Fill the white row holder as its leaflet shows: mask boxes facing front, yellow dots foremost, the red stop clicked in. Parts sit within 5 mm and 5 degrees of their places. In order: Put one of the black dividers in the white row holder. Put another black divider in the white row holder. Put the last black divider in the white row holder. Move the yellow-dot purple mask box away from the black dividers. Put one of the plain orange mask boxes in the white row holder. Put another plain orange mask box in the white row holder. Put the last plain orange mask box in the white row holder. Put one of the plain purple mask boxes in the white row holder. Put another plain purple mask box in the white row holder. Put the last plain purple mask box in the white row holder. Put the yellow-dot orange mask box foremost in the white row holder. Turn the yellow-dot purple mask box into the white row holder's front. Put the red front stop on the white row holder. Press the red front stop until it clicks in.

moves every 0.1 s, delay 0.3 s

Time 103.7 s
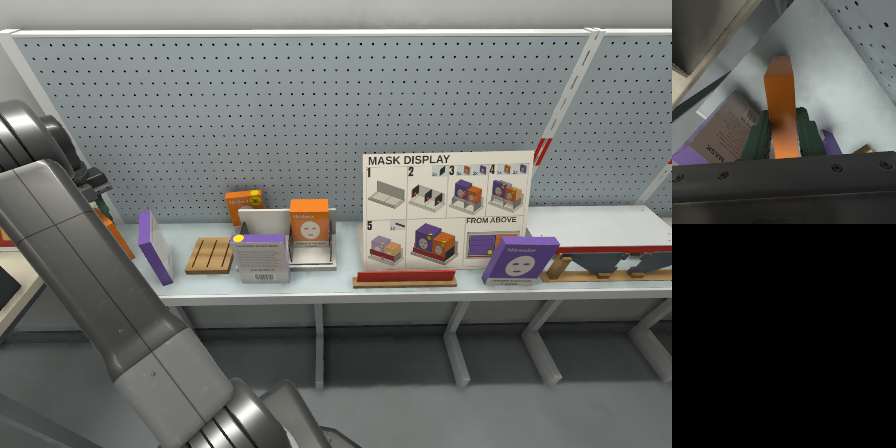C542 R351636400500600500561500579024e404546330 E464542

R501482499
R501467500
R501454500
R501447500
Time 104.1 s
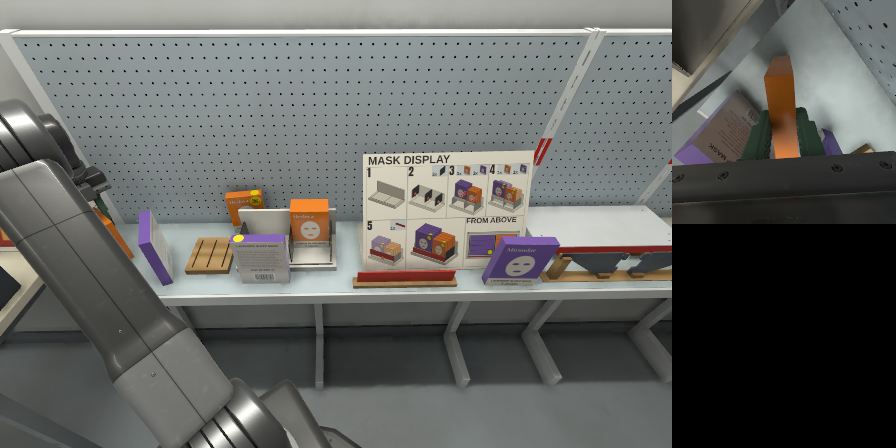C542 R351634400500600500561500579024e404546330 E464542

R501444499
R506447499500499500500
R515449498501498500500
R529461497501496501500
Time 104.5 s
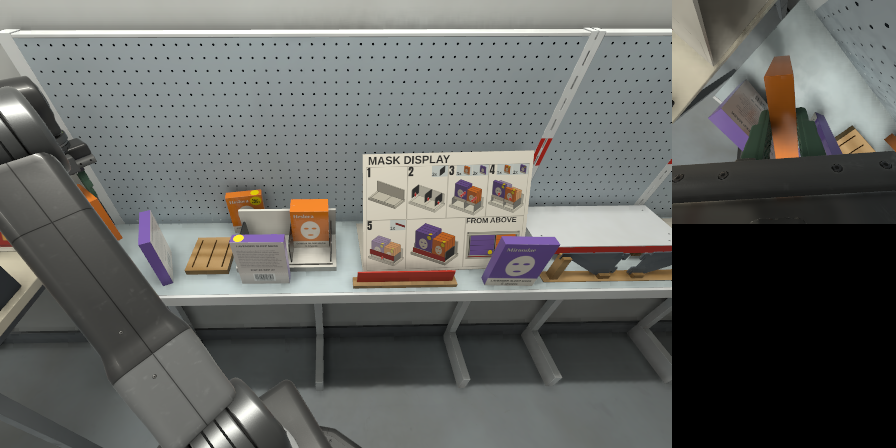C542 R351614400500600500561500579024e407542328 E464542

R543477496501494501500
R552490496501493501500
R555496496502493501500
R555499496502492501500
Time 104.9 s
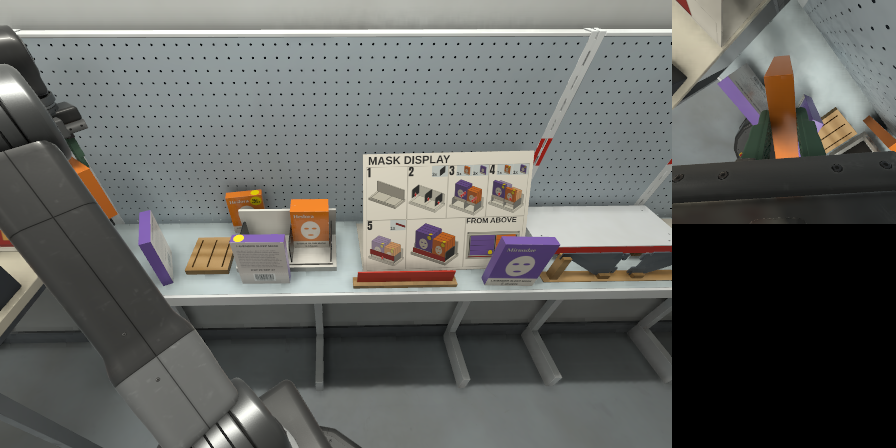C542 R360595399499600501558500582024e413535324 E464542

R554499495502492501500
R554499495502493501500
R554498495502493500500
R554498495501493500500
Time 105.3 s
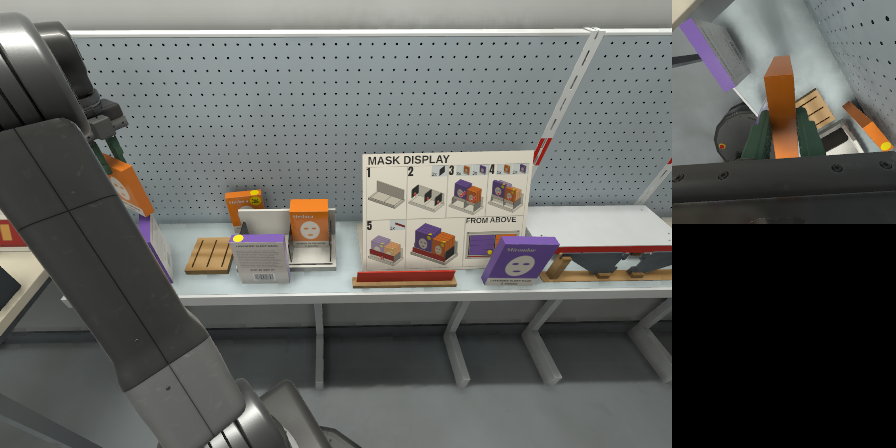C542 R383594397497600503548499588024e429524317 E464542

R554499496502493501500
R554499496502493501500
R554498495502492500500
R553499495502492500500
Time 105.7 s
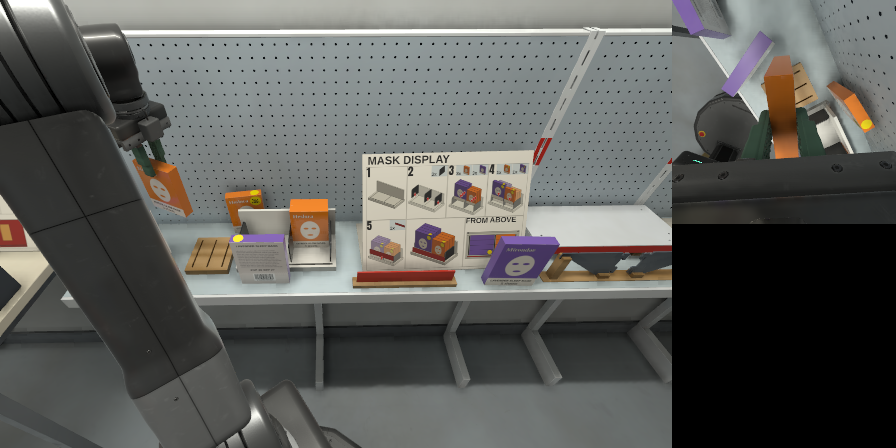C542 R406594395495600505538497592024e442517309 E464542

R554499494502493500500
R554498495502493500500
R553498495502493500500
R553499495502493500500
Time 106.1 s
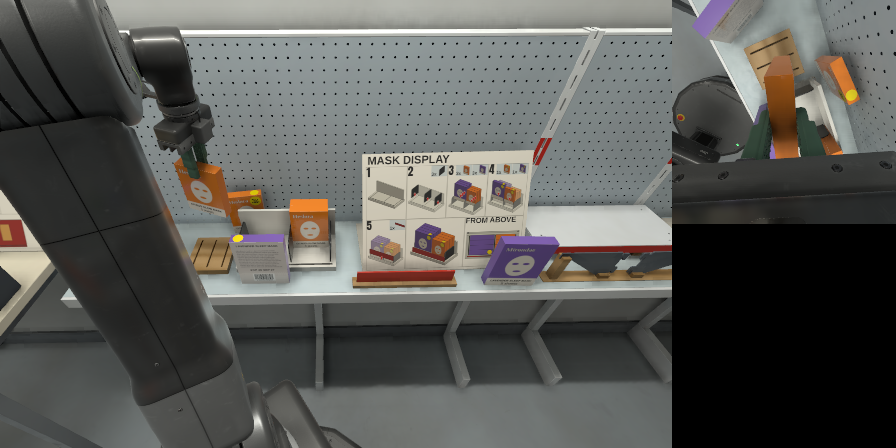C542 R429594394493599508527494596024e452513302 E464542

R553499495503493500500
R553499495503493500500
R554499495502493500500
R553501496502493500500
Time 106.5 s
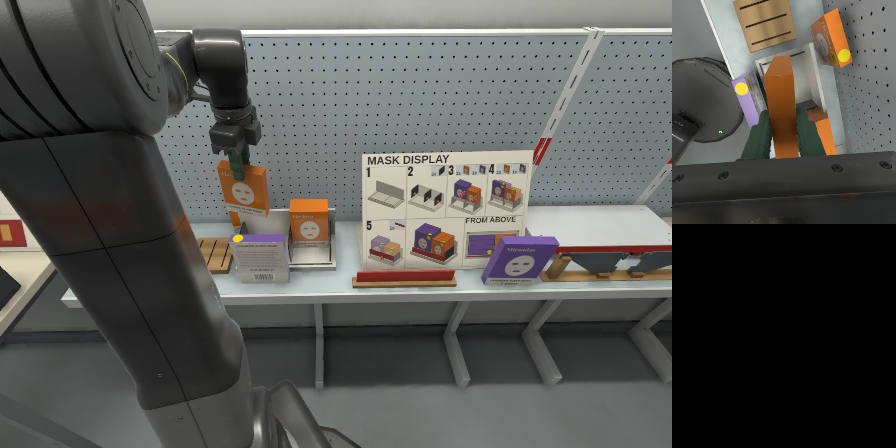C542 R453594392491599510517492598024e459511297 E464542

R552505497502493500500
R542517498502494500500
R526533501502496500500
R511538503501497499500
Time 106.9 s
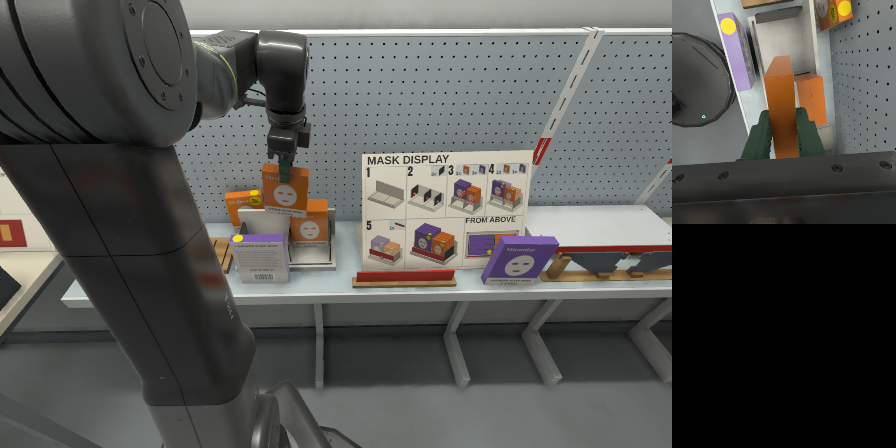C542 R476594390488599513506488599024e464510295 E464542

R501531503
R497519501
hold
R499500499
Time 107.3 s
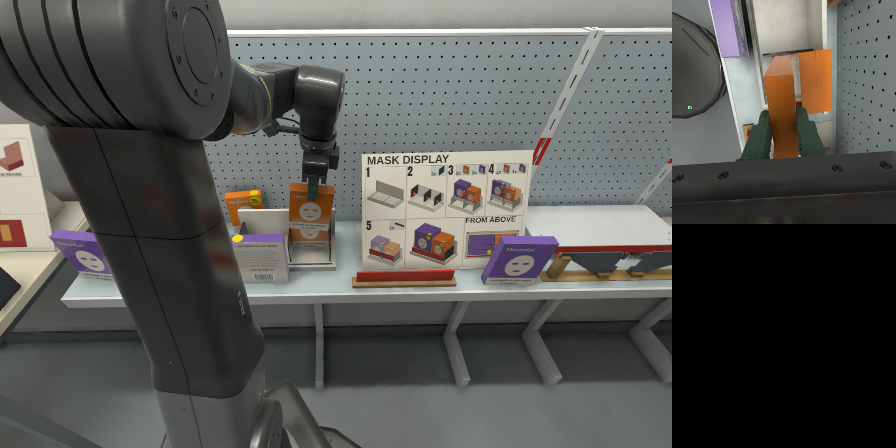C542 R486608391488598513500486599024e467512301 E464542

hold
hold
hold
hold
R498499498
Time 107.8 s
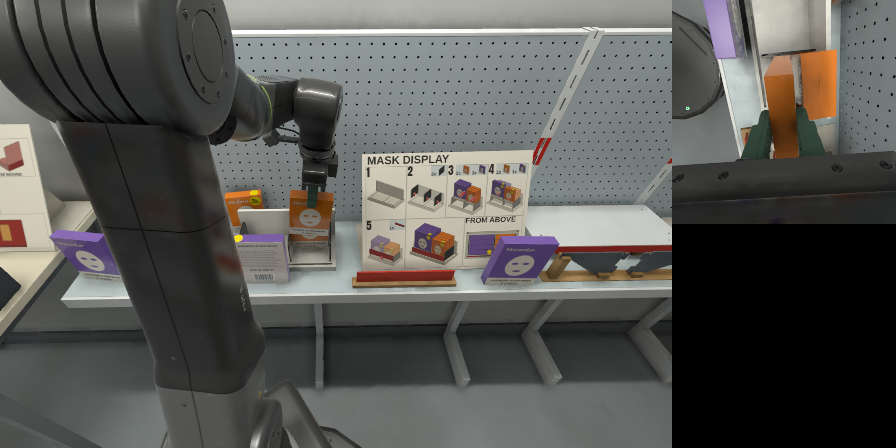C542 R485611391488598514500486599024e467512303 E464542

hold
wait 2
R499505500
R500511500500501501500
R503510500
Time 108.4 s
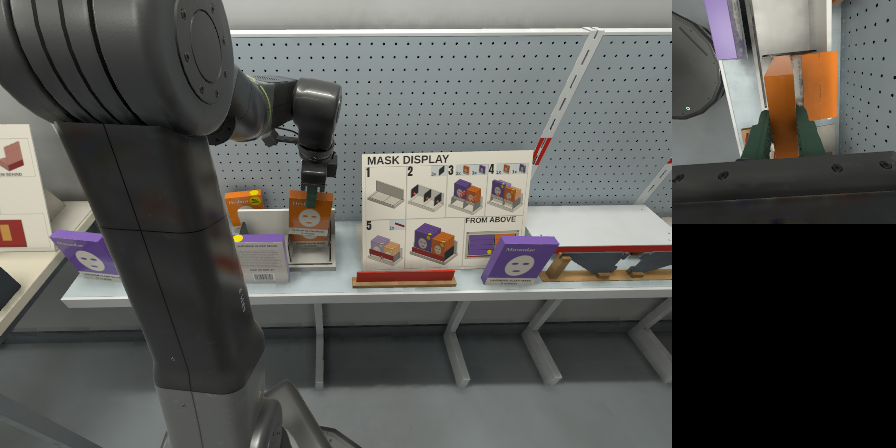C542 R485611391488598514500486599024e467512303 E464542

R505506499500500499500
R499506499501500495500
R492508500501500491500
R489514500500500491500
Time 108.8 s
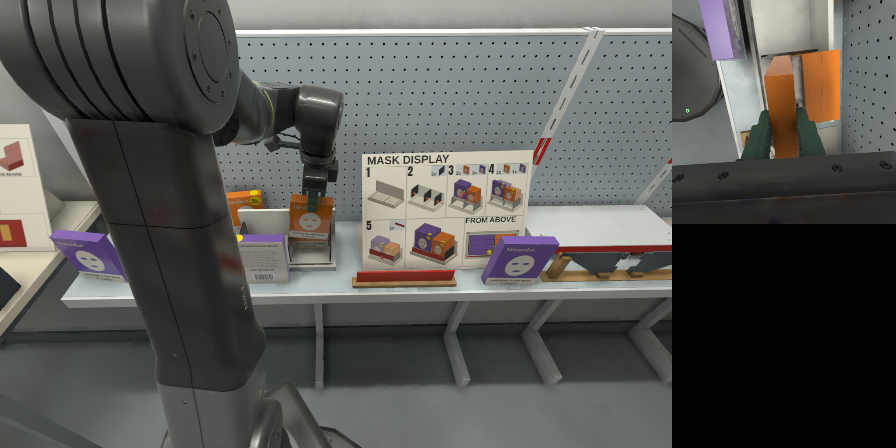C542 R486614391487598514501486599024e468513305 E464542

R490522501500500494500
R494525502
R498524502
R500517501
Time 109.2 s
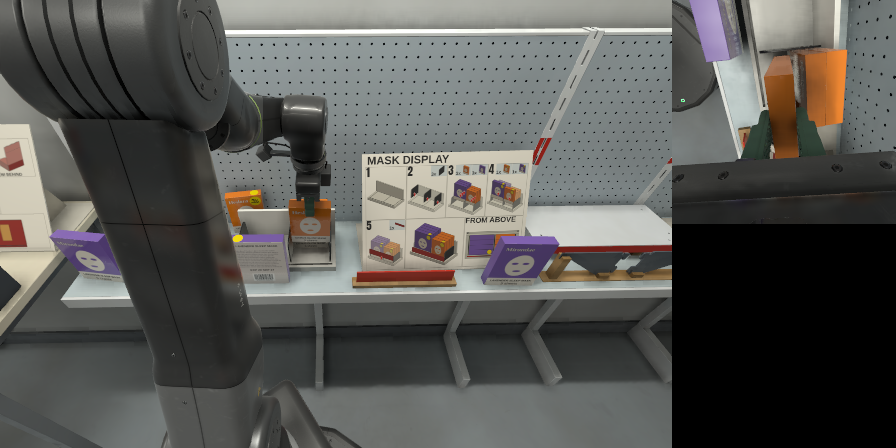C542 R484619391497599514499486599024e466513306 E464542

R500509502
R499505501
R499503500
R500501500
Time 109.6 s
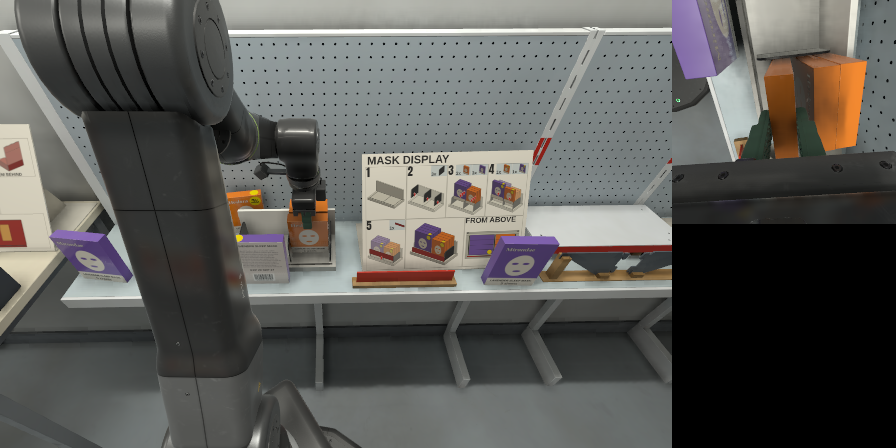C542 R482629392499599514499486599024e465515312 E464542

hold
hold
R500500500501500499514
R500500500501500499505
hold
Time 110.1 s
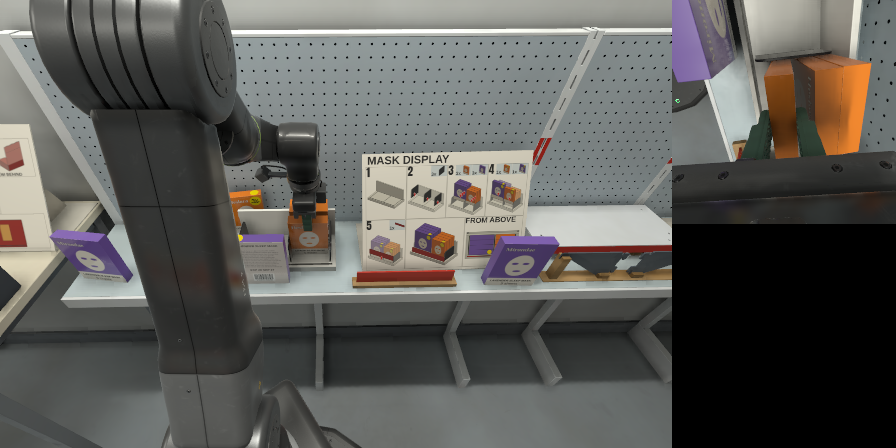C542 R482631393499599513499487599024e465516314 E464542

hold
hold
hold
R499494499
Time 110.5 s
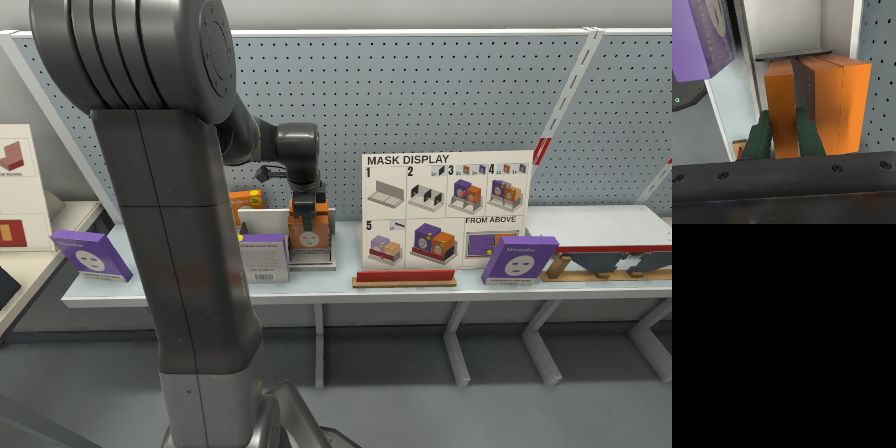C542 R482631393500599513499487599025e465516314 E464542

R499486499
R503482498
R510484497
R522489495499500500500
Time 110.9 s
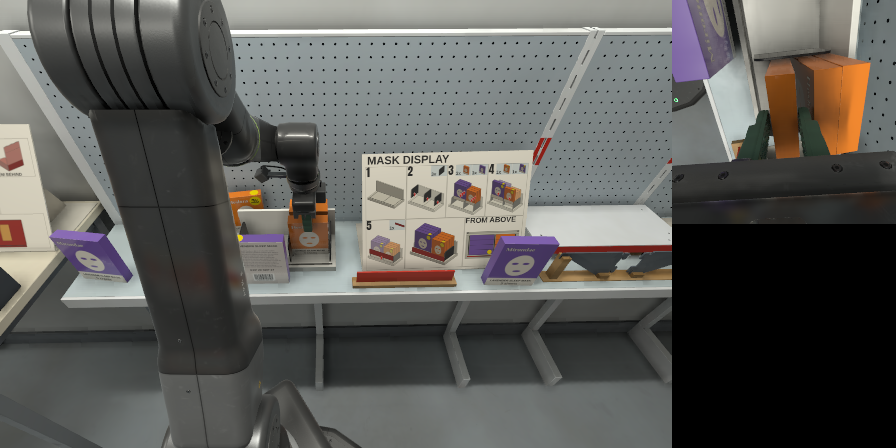C542 R482630393500599514499486599029e465516313 E464542

R538494494498501500500
R549496492
R553497491498500500500
R553497491498500500500
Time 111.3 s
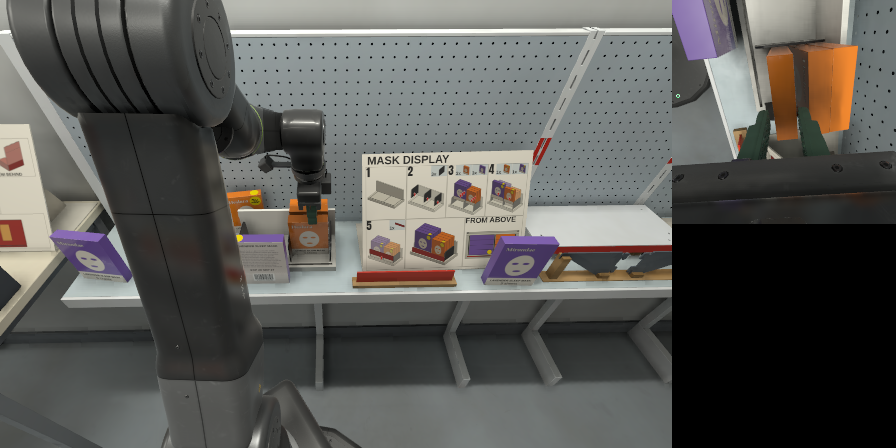C542 R487624392500599514499486599029e466514310 E464542

R553498491
R554497491498501499500
R554497491
R554497492498500499500
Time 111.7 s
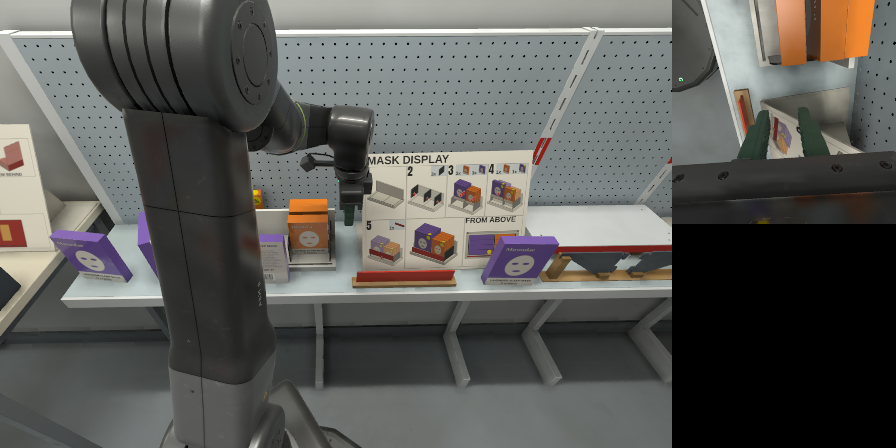C542 R509623389499599511500489599029e474515312 E464542

R553497491
R553497491498501500500
R553497491498501500500
R554497491498501499500
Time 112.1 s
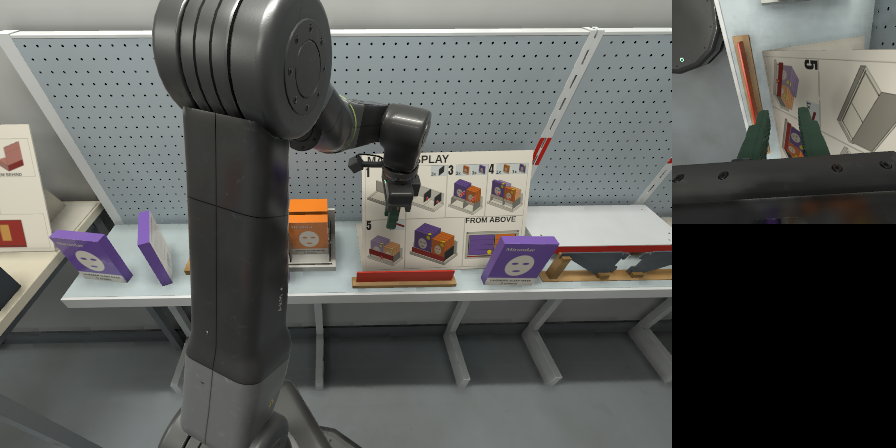C542 R533622385500600508500492600029e484518316 E464542

R554497491
R553497492498500499500
R553497492
R553497492498501500500
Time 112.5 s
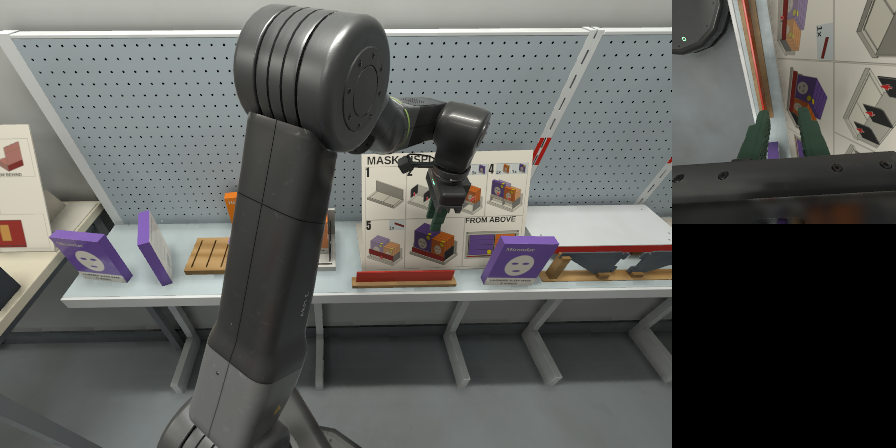C542 R556620381499600506501494600029e495523320 E464542

R553497491
R552497491499500499500
R551497491498500499500
R543498493
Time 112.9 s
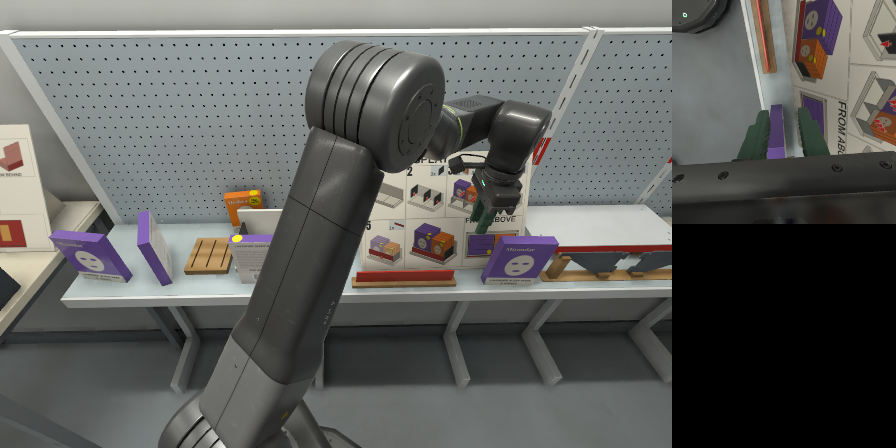C542 R580619378499600503502497600029e509531324 E464542

R532499495
R518498497
R506498499
hold
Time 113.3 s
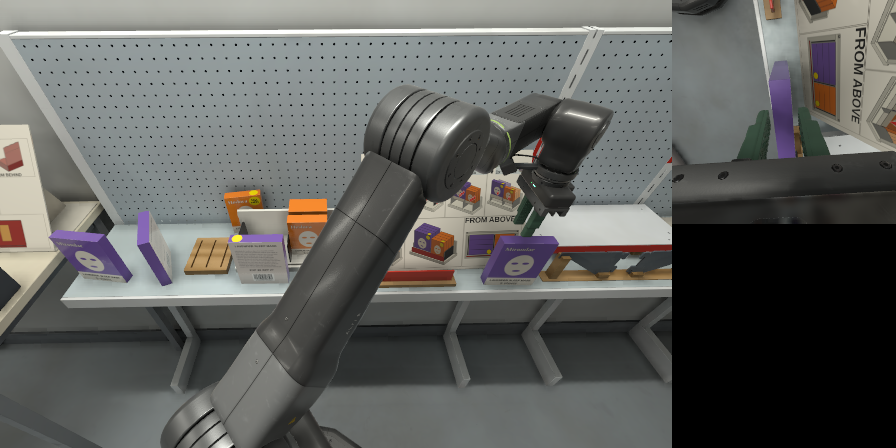C542 R601619374499600501502499600029e523542327 E464542

hold
R499500500
hold
hold
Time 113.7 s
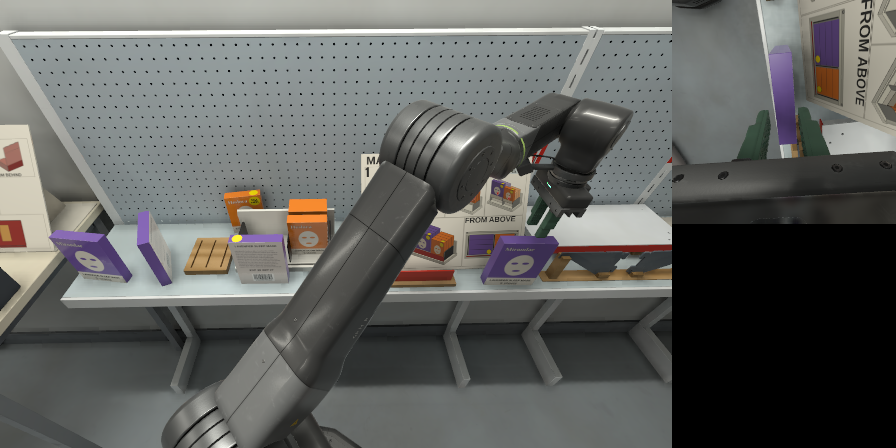C542 R606618373500600501502499600029e526546328 E464542

hold
R499499501
R499499501499500500500
R499500500
hold
R499500499500500500518
